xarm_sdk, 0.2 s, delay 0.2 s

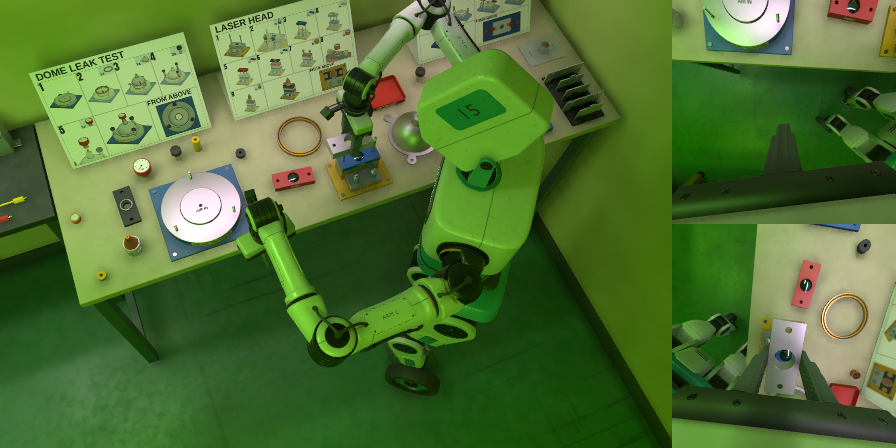R 391 -150 1034, 1 1 -100, 63 -78 0, 50. L 481 247 1048, 0 0 -100, -63 -77 0, 0. Base. Camera 222 772 2506, 8 -42 -91, -95 -29 5
right.set_servo_cartesian([390.8, -150.1, 1033.7, -179.9, -0.7, 39.1])
right.set_gripper_position(330)
left.set_servo_cartesian([481.4, 246.8, 1047.6, 179.8, -0.2, -39.3])
left.set_gripper_position(0)
base.move(0.0, 0.0, 0.0)

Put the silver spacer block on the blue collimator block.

right.set_servo_cartesian([379.3, -164.6, 1033.2, -179.9, -0.2, 39.1])
right.set_gripper_position(244)
left.set_servo_cartesian([481.3, 246.9, 1047.4, 179.9, -0.1, -39.4])
left.set_gripper_position(1)
